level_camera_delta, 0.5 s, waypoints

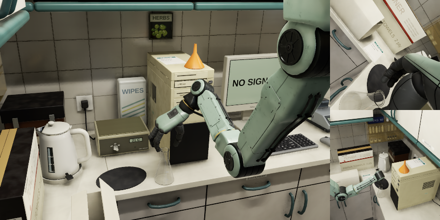R 15 585 1076, -9 97 24, -93 0 -37, 60, tips 19 17 149, 31 95 150, 8 96 150, -14 48 80. Camera 758, 1 38 93, 100 -1 0

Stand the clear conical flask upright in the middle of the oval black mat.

R495535508500500500499t500502500i500500500m500499500r500500500
